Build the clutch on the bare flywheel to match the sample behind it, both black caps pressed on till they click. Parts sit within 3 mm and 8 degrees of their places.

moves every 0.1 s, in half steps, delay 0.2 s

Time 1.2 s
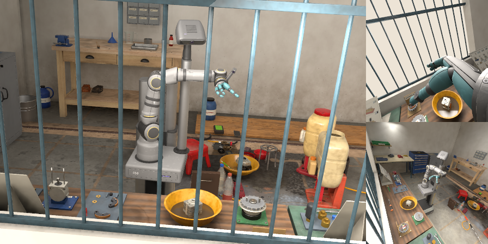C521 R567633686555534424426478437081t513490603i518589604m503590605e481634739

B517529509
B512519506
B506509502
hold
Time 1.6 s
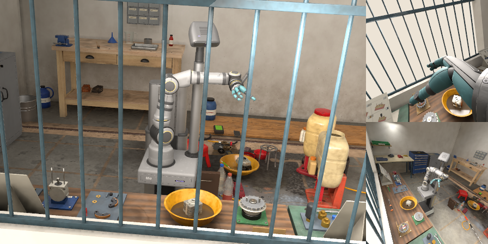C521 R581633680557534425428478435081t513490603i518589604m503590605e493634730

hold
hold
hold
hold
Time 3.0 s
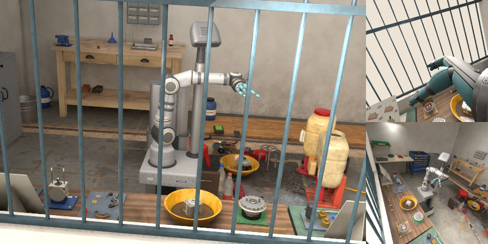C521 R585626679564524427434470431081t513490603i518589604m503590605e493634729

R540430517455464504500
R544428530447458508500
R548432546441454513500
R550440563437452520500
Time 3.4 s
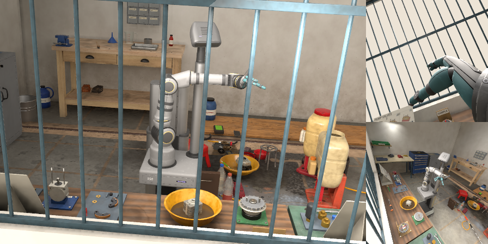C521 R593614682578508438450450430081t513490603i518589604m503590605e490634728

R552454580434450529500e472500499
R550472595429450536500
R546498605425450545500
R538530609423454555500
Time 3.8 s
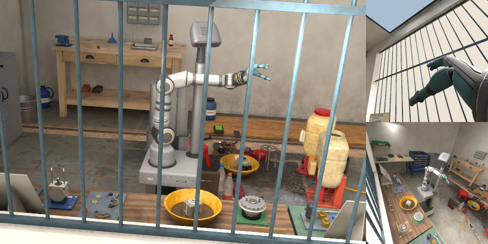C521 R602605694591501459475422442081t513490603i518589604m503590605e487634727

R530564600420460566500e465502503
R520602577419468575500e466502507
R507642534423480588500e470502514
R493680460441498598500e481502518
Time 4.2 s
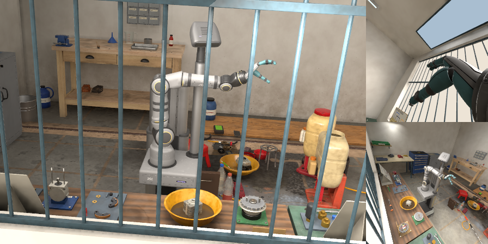C521 R610615715595524480522403490081t513490603i518589604m503590605e480634727

R473694377474522598500
R453684314508548585500
R429662285534564566500e533498518
R403646279548578548500e539498507
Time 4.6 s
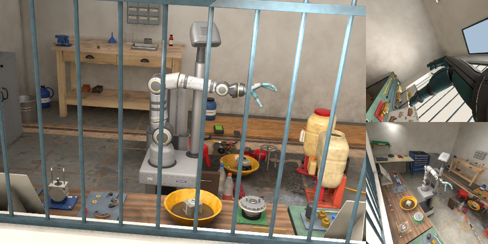C521 R606648699567565465571430506081t513490603i518589604m503590605e479634731

R375636280554586537500e540498496
R346628291554596532500
R320620307551600526500
R300612329549604520500
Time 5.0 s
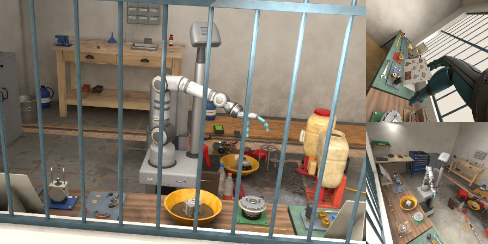C521 R585674661527590466576458450081t513490603i518589604m503590605e486634731

R282602353543606514500
R271594380539608513500
R264584408534608510500
R266574433528608510500
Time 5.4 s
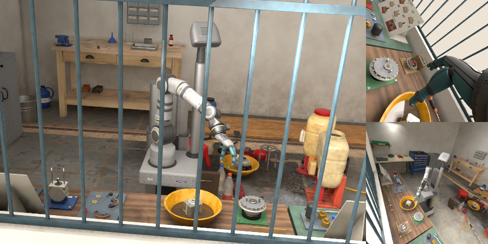C521 R548694634500599484532485406081t513490603i518589604m503590605e490634726

R269564458524604508500
R277556481518602508500e492504461
R286548499514600506500e483504464
R291542514510604505500e474506464
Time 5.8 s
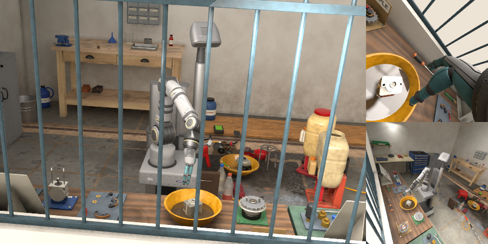C521 R508706626491600503471501404081t513490603i518589604m503590605e491635720

R297536525504606502500e472508466
R326526533497600500500e473506474
R347520538493598498500e474506478
R368516540489592500500e475506479
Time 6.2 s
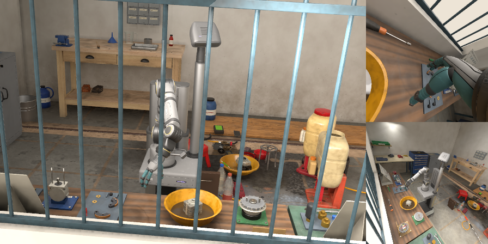C521 R473712629495599512421503439081t513490603i518589604m503590605e486636715

R388510538487582501500e477506484
R408508533487570501500e478504488
R427506530487558501500e481504491
R442504526490548501500
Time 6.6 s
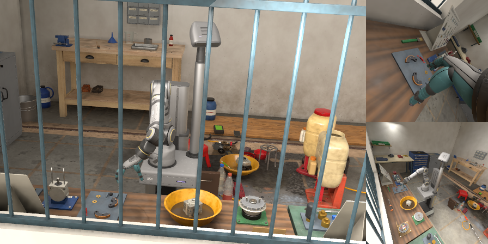C521 R454714635500600507402501482081t513490603i518589604m503590605e483637712

R457502521493536501500
R471502513496524501500
R484502506
R494500503
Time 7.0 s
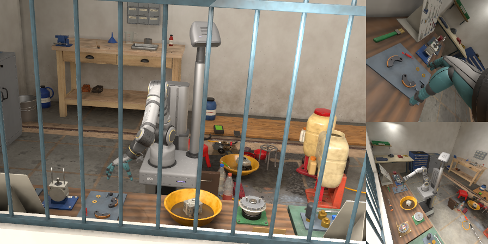C521 R444715640501600500401501511081t513490603i518589604m503590605e480637711

hold
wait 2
R497514500t500505501i500495501m500494500
R493532501500498500500t500511501i500489501m500489500
R489558502500496500500t500511501i500488501m500488500
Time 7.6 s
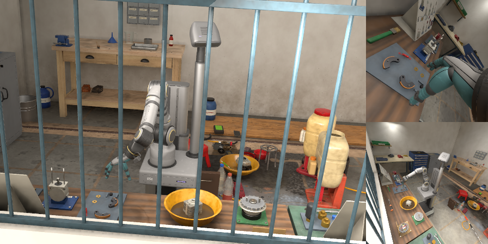C521 R443715640500600500401500513081t513490603i518589604m503589605e480637711

R486576502500492500500t500512500i500489500m500488500
R484586504500492500500t500511500i500489500m500488500
R486584502500492500500t500512500i500489500m500488500
R490568501t500503500i500499500m500499500
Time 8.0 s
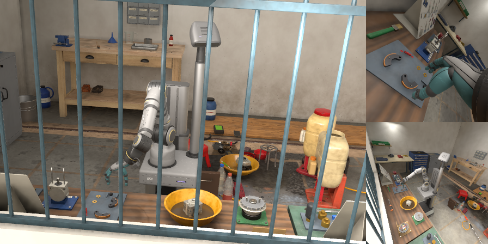C521 R441726641500600500401500510058t513504605i518574606m504575605e477639706

R494548500t501513498i500493499m500496499
R499526501t500503500i500496500m500496500
Rt500499500i500499500m500498500
Rt500509499i500493499m500496500
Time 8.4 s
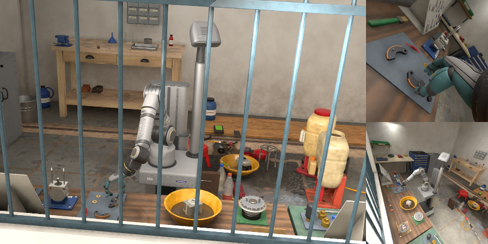C521 R440737641500600500400500507038t513515604i518565605m504567605e475641702

Rt499500500i500499500m500499500
R499500499t500506499i500496499m500497499
Rt500496500i500503500m500500501
Rm500501500
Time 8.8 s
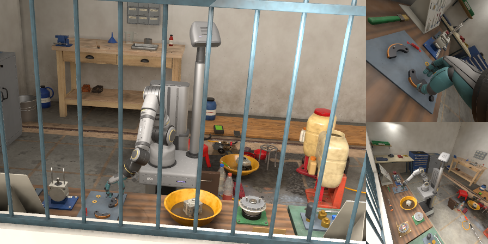C521 R440738641500600500400500507032t513518604i518561605m504564605e475641702

Rt500496501
hold
hold
R500512500
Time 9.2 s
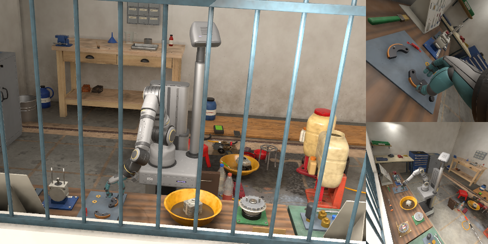C521 R440738641500600500400500507036t513515605i518563605m504564605e475641702

R500524497
R500530497
R500530497
R500528500
R500524500
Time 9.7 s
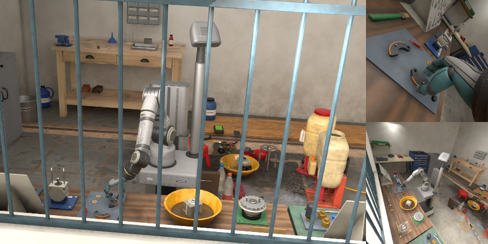C521 R440741641500600500400500507037t513515605i518564605m504564605e475643700

R500516500500498500500
hold
hold
hold
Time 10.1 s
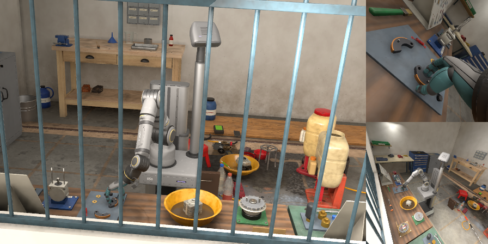C521 R440746641500600500400500507037t513515605i518564605m504564605e474644697

Rt500504499i500498500m500498500
Rt500510500i500493501m500492501
Rt500511500i500489500m500489500
Rt500503500i500498500m500499500
Rt501509498i500495499m500497499
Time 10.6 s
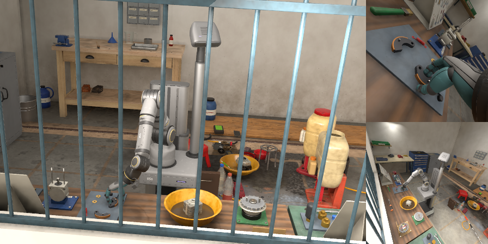C521 R440746641500600500400500507026t513521605i518559606m504560606e474644697

Rt501512496i500494498m500497498
Rt501511497m500496499
Ri500493498m500496499
hold
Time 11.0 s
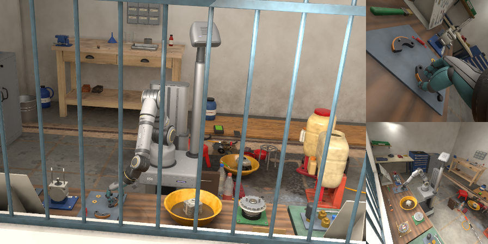C521 R440746641500600500400500507018t513526604i518556605m504557605e474644697

Rt500510497
Ri499493498m500496499
Ri499492498
R499498501t501511497
R499488501
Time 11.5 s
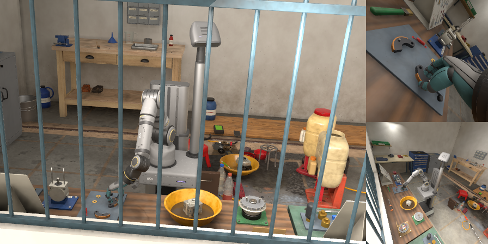C521 R440746641500600500400500507017t513526604i517555605m504556605e474644697

R499480499t501512497m500495499
R499474499500496500500t501512496m500495498
R499474496500492500500i500491497
R497480494500480500500t501513496
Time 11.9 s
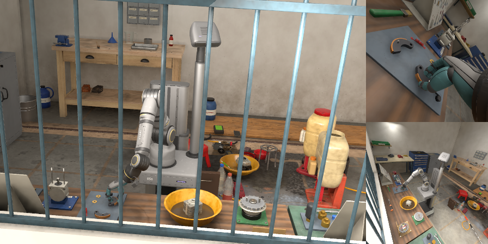C521 R440743641500600500400500506017t513526604i517555605m504556605e474643699

R493486490500470500500t501514495i500490497
R491492487499460501500
R489494483499456501500
R487494477500456500500e490496515
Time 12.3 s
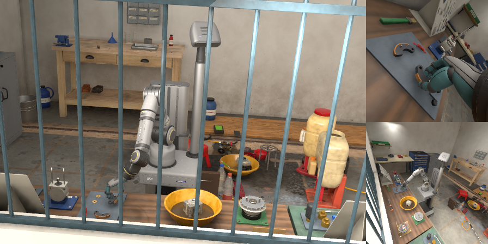C521 R439740639500600500400500493017t513526604i517555605m504556605e475642701

R484494471500456500500
R480494464500456500500
R479494460499454501500
R473494454499454501500
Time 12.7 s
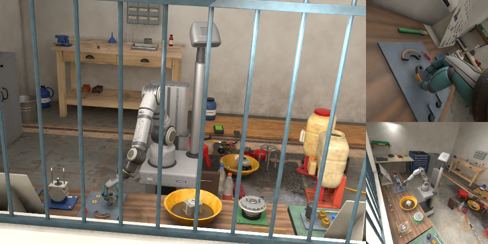C521 R437740634500600500407500463017t513526604i517555605m504556605e473641704

R471494448499454501500
R468494442500454500500
R470494441500454500500
R481496465500456500500
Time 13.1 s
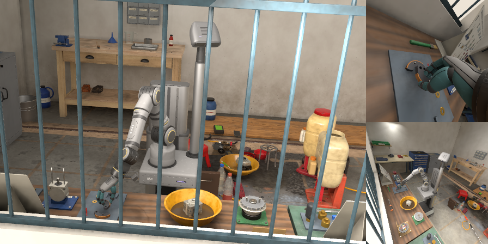C521 R432739625499600500421499439017t513526604i517555605m504556605e469643702

R499498496497456500500
R515500527497456500500
R524502543500454500500
R528506551500454500500
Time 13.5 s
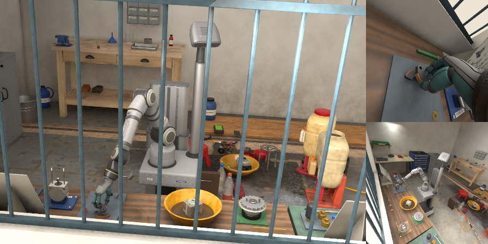C521 R431739622500600499441499420017t513526604i517555605m504556605e464644704

R527508549500454500500
R525510548500454500500
R524510543501454499500
R523510539501456499500
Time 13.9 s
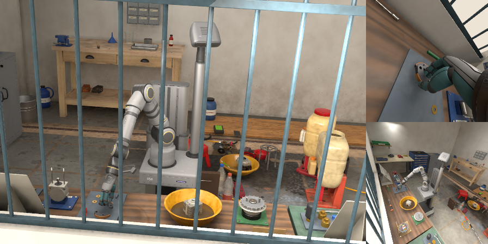C521 R435740631499600499465499406017t513526604i517555605m504556605e460642714

R520508536501456499500
R517506533501454499500
R517508530500454497500
R513508523499458499500
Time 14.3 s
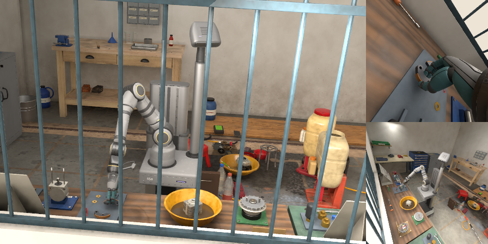C521 R439742638499600500492500400017t513526604i517555605m504556605e447648727

R509510519499464499500e439570552
R507514510500474500500e456554530
R503520506501486499500
R501518501
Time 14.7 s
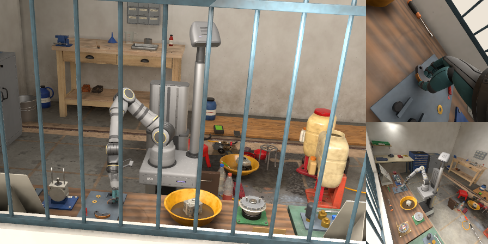C521 R441743642500600499515499401017t513526604i517555605m504556605e435659737

hold
Rt501511497
hold
Rm500496499
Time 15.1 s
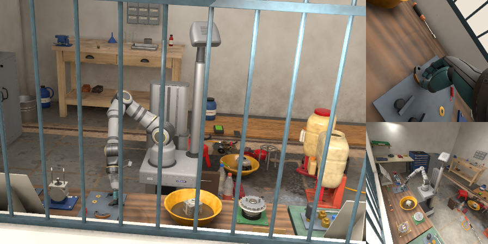C521 R441744642500600499517499402011t513530603i517551604m504554604e434661737

R500510500t501510497i500495498m500497499
R500504500t500500501i500503501m500504501
R500496500t500480503i501519503m500516502
R501490499t500469503i501528502m500527501
R501486499t500463500i501528500
R500478500t500477498m500515499
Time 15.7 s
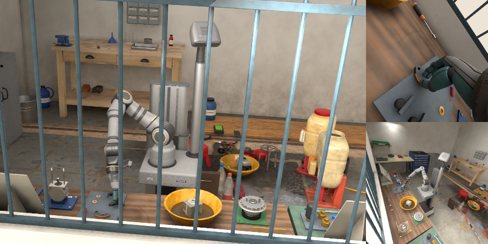C521 R441744642500600500517500402029t513522605i517563607m504564606e434661737

R499474499t500490498
R499476496500506500500
R497482491500514500500
R494488484499526501500
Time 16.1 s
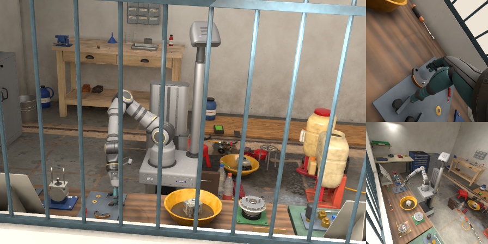C521 R441740642500600500517500401078t513494604i518585606m504584606e435660739

R490492477499536501500
R484494468499542501500
R480494458500546500500
R474494448499546501500t500501500
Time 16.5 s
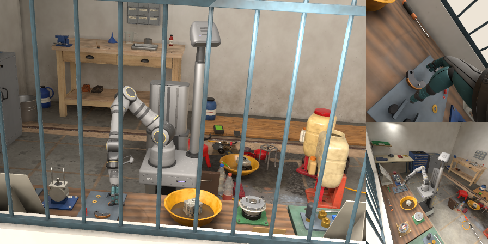C521 R440738639500600500501500400079t513493604i518585606m504584606e443651732

R470492438497546500500
R466490431497546500500
R462490424497546500500e540500417
R460490419499546501500e526514419
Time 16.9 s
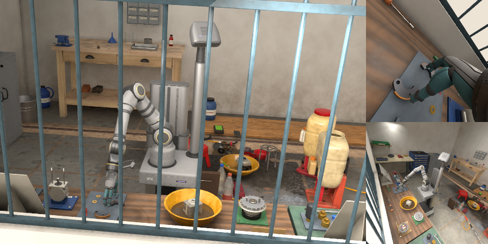C521 R436738632500600499476499403078t513494604i518585606m504584606e452645720

R461492416499546501500e513526423
R462496418500546503500e506532424
R463498422500548503500e503538427
R470500435499548501500
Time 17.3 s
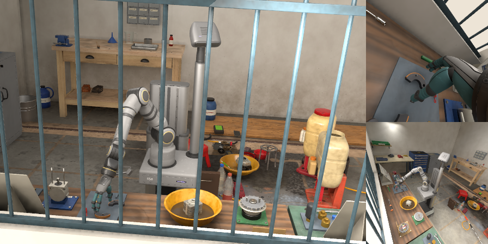C521 R429736616500600498447499415078t513494604i518585606m504584606e457648703

R478500452500546500500
R490502477500546500500
R500502497500546500500
R513502520501546501500
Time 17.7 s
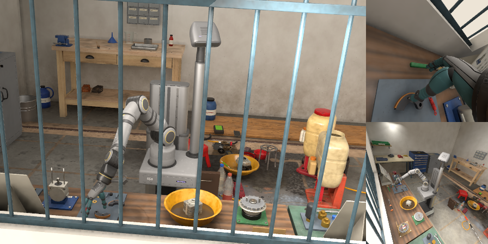C521 R424735605500600498426499433078t513494604i518585606m504584606e458654693

R525500539501546501500
R537500564501546499500
R548500584501546499500
R556500601501544499500
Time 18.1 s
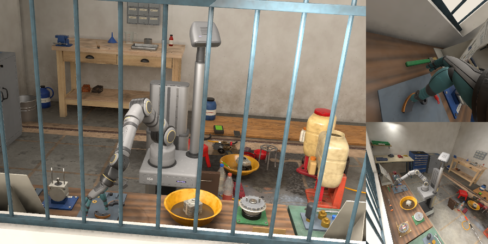C521 R426736608499600499411499454078t513494604i518585606m504584606e462653691

R558502610503540500500
R557502608504532499500
R550504598504522499500
R536510568
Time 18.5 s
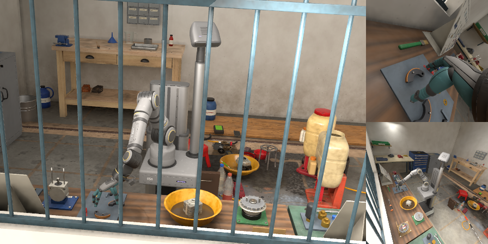C521 R436736626499600499402499481078t513494604i518585606m504584606e472643700

R520516536
R507516513501502499500
hold
hold
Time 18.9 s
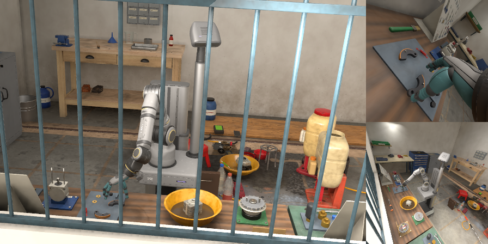C521 R442737638499600500401499488078t513494604i518585606m504584606e475641703

hold
hold
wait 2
R499508499500494500500e492502500
R499518499500490500500
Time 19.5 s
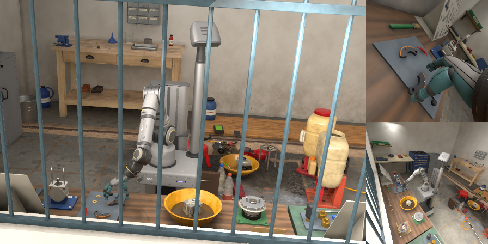C521 R442738638500600500401500489078t513494604i518585606m504584606e475641703

R500526500500490500500
R501530501500492500500
R500530500
R500526500
